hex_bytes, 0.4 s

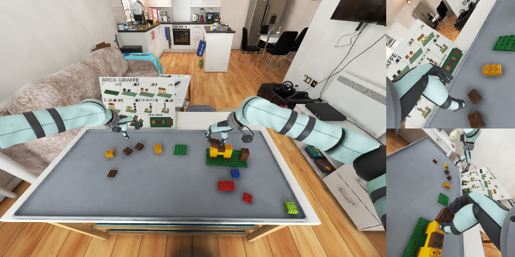R 91 401 349, 0 100 1, -92 -1 39, 29, tips 13 18 104, 18 59 105, 3 60 105. L -283 429 433, 0 100 0, -36 0 -93, 55, tips 12 -5 104, 18 -73 106, 3 -74 105. Base. Head 0 31. Camera 552, 0 68 73, 100 0 0

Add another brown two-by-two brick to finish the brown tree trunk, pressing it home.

5EB3FA7A1803808589D2F7FE80380280180480D800800800800800800800800800501800800800800800800800800800800800800800800
